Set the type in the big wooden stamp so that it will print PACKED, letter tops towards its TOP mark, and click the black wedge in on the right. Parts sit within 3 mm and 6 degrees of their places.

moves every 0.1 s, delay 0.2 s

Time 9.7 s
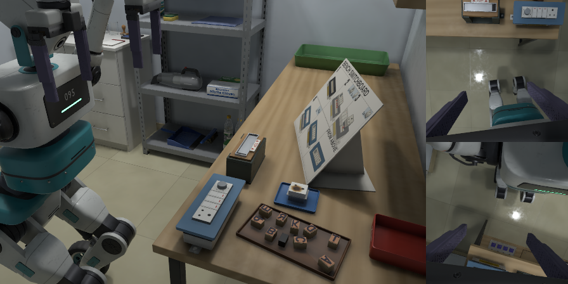C529 R417571435500600500522500598128e371530382 L454567483500600500478500402128e417523544

hold
B502500504
B508500514
B517500527
B525501539
L502501501 B532502550
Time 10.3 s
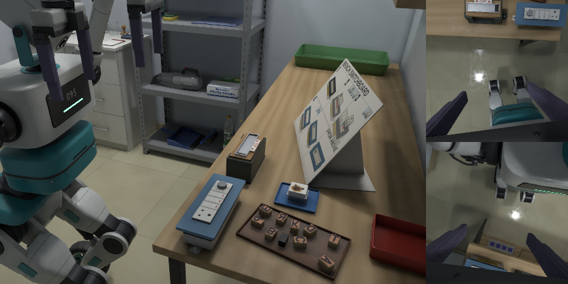C529 R422571437500600500518500598128e379530382 L457567486500600500483500402128e418523546

R501500501 B537502560
B541502567
B543503571
B544503572
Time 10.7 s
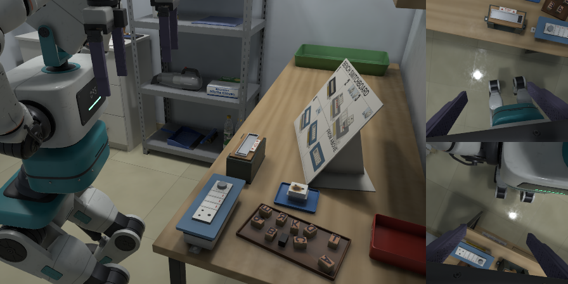C529 R446571446500600500500500600128e413530385 L472567501500600500501500400128e422523553

R500500501 L499500501 B544503571
B542503568
B538502563
B533502555
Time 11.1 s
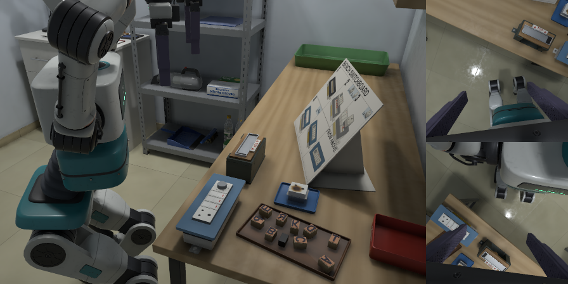C529 R473571464500600500478500598128e453530397 L485567523500600499522499403128e425523563

B527501545
B520501533
L500499499 B512500520
hold
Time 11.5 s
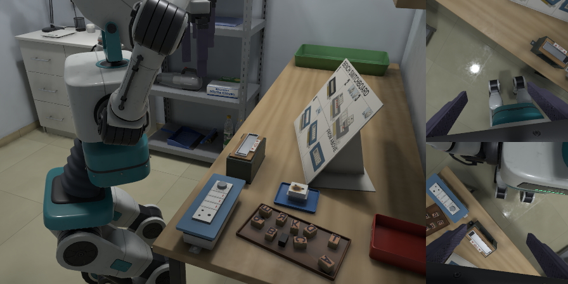C529 R487571479500600500464500593128e477530409 L491568539500600499536499407128e426523570

R499500498
hold
hold
L501501500
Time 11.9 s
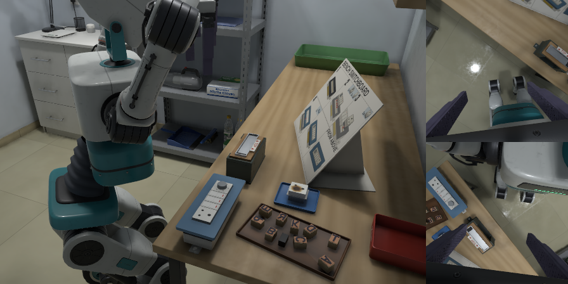C529 R488571480500600500463500593128e479530410 L491567540500600499537500407128e426523570

hold
hold
hold
R508506491500502500460
R517512480500505500460
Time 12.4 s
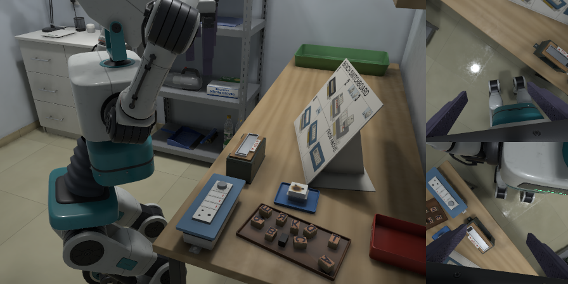C529 R488571480500600500463500593128e479530410 L491567540500600499537500407128e426523570

R525518471500509500460
R530521465500513500500
R532522463500517500460
R532522462499519500460
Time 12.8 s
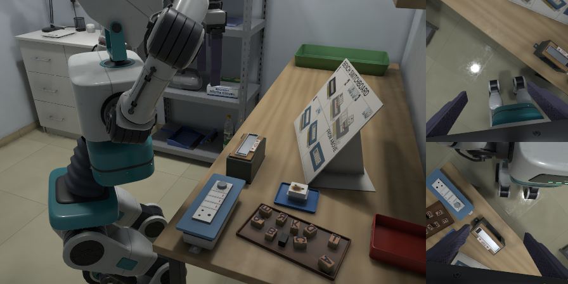C529 R498578468500600500476500597094e482538399 L491567540500600499537499407128e426523570

R533522462499519499460
R533522463499519499478e492516478
R533522463499519499500e487511481
R532522462500518499500e488510484
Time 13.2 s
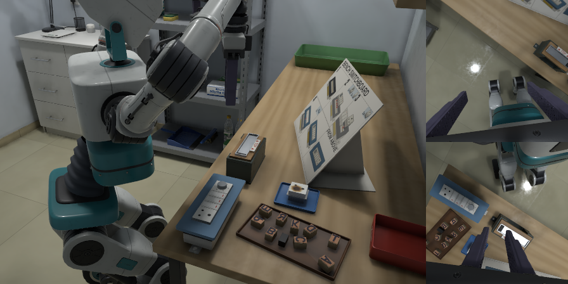C529 R512589451499600500505500600032e481547388 L491567540500600499537499407128e426524570

R533522462500518499500e494513485
R533522462499519499500e500516487
R533523463499519499500e498511491
R533524463499519499500e498510493
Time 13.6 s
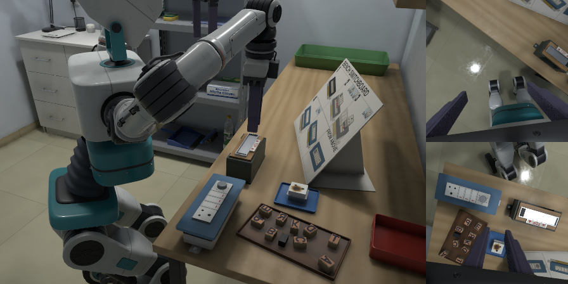C529 R527599434499600500533500594032e478554381 L491567540500600499537499407128e426523570

R532525464499519499500
R531528465499519499500
R530531466499519499500
R529534467500519499500
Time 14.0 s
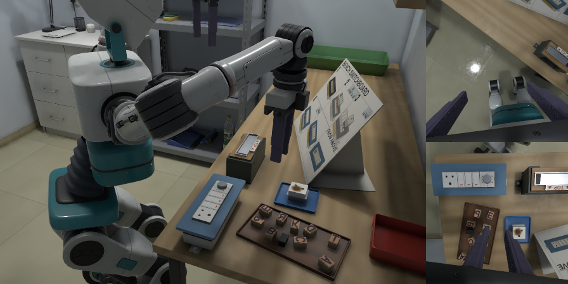C529 R540611418499600500559500581032e479560378 L491567540500600499537499407128e426524570

R528536469500518499500
R525536472499516499500
R520531478499512499500
R515524484499507499500
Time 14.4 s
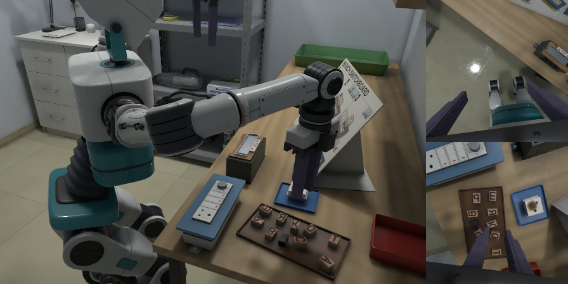C529 R552627404499600501578500563032e483566376 L491567540500600499537499407128e426524570

R509515490
R505507495500501499500
R503502498
hold
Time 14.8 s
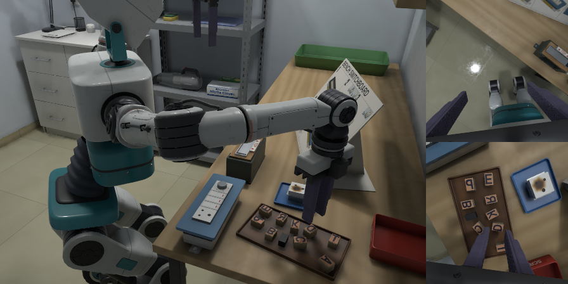C529 R556634400499600500582500557032e485568377 L491567540500600499537500407128e426524570

hold
hold
R500510501
R500519501
R500521500
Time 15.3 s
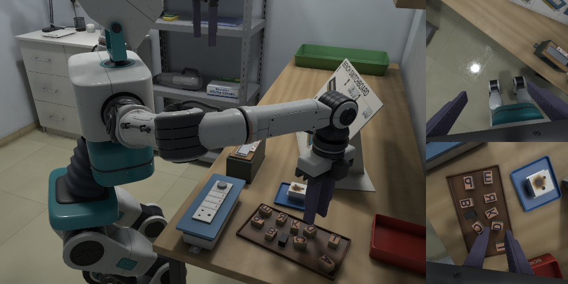C529 R556636399500600500582500557032e485569376 L491567540500600499537500407128e426524570

R500517500
R500514500
R500512500
R500507500
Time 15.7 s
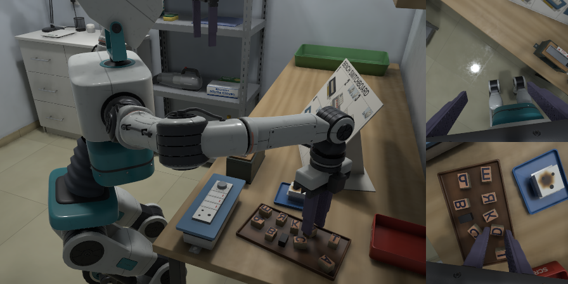C529 R556644399500600500582500557032e485572376 L491567540500600499537500407128e426524570

hold
hold
R500500501500500500487
hold
R500500500
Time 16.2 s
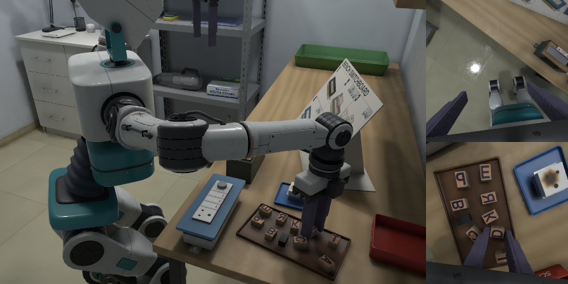C529 R556646399500600500582500557032e485572375 L491567540500600499537500407128e426524570

hold
R500498500
R500488500
R500475500500501500490
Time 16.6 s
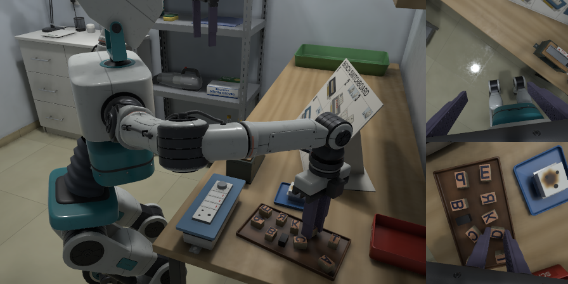C529 R556646400500600500582500557027e485572375 L491567540500600499537500407128e426524570

R499461503500504500500
R497453508499508500500
R494455519499511500500
R490462530500514500500
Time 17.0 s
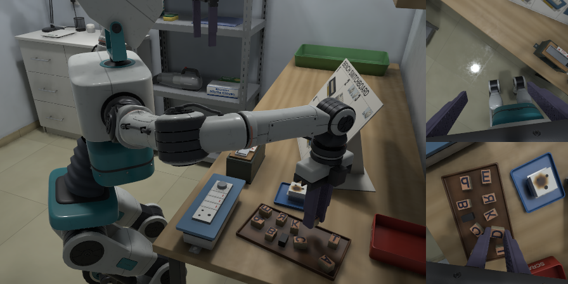C529 R556633401500600500585500553027e484566378 L491567540500600500537500407128e426524570

R487474540501516501500
R485486547501517501500
R484495550500517500500
R484499551501516500500
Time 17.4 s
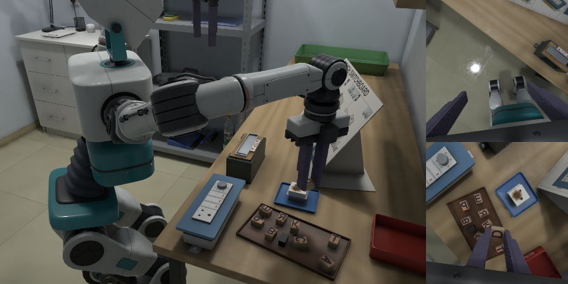C529 R551618415500600499594500533027e484555384 L491567540500600500537500407128e426524570

R484501551502516500500
R484501551501517500500e506483521
R484500552501517500500e507484523
R484500552501516500500e511490522
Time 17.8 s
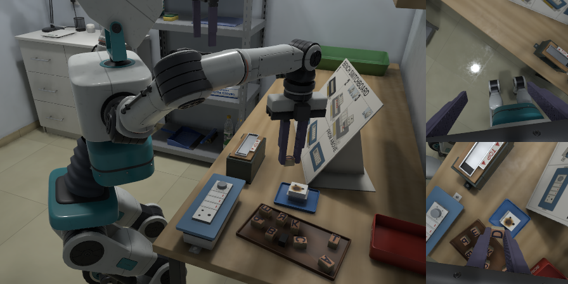C529 R544617438500600499600500508027e486546393 L491567540500600500537500407128e426524570

R484501551501516500500e516498519
R485501551502516500500e519502520
R485500551502516500500e520503522
R484500550501515500500e521505525
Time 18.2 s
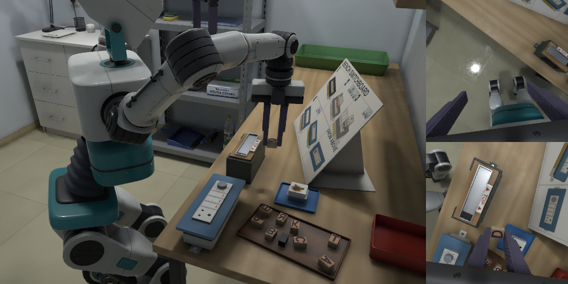C529 R537617460500600499598500483027e492543404 L491567540500600500537500407128e426523570

R486502547501511500500e522508525
R489505540501507500500e521512521
R493512525502504500500e518516511
R498517510e514517501
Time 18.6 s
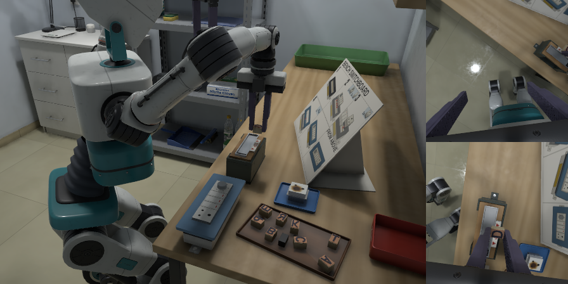C529 R531618482500600499593500464027e502546415 L491567540500600500537500407128e426523570

R500514502501500500500e508511497
R500509500
R500504500
hold
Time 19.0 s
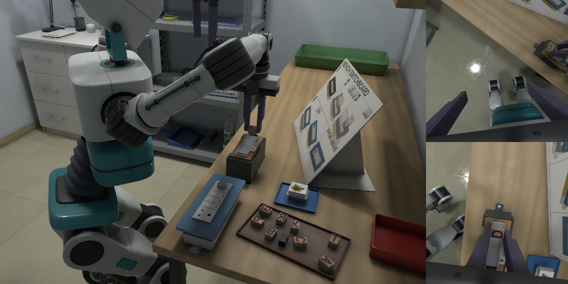C529 R529624486500600500592500462027e506551415 L491567540500600500537500407128e426523570

hold
R501501500
R501502501
R500504501
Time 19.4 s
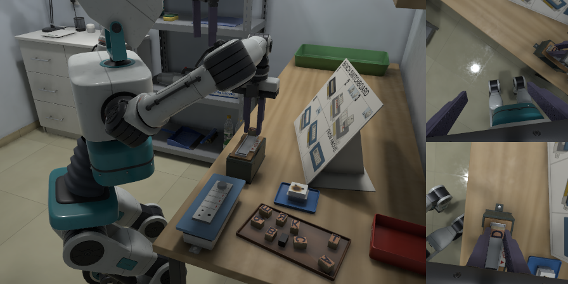C529 R529625486500600500592500462027e506551415 L491567540500600499537500407128e426524570

R500504501
R500504501
R501504501
R501503501
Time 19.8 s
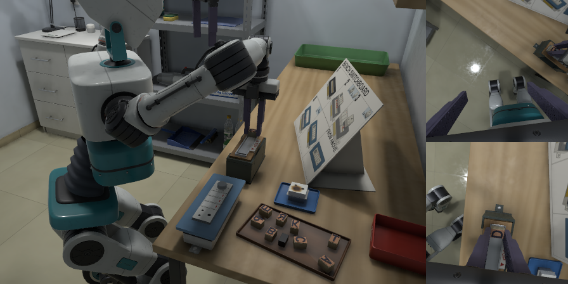C529 R529626487500600500592500462027e506551416 L491567540500600499537500407128e426524570

R500502501500500500510
R500501500500500500506
R500501500
hold
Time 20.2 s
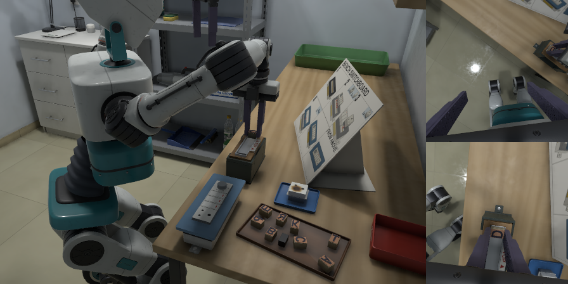C529 R530627487500600500592500462027e507551416 L491567540500600499537500407128e426523570

R500499500
R500488498
R500478494
R500481476500503500500
